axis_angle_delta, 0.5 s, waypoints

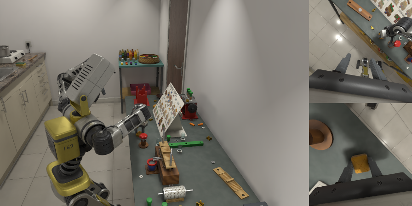R 477 95 16, 0 0 -100, -42 91 0, 44. L 295 271 333, 30 0 -96, 0 -100 0, 57. Base. Camera -307 -1011 911, 58 69 -43, 77 -63 2

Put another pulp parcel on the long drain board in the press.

right position: -0.5 -0.6 7.1; rotation: 0.00 -0.01 1.00 3.5; gripper: 4.2
base: 0.0 0.0 0.0
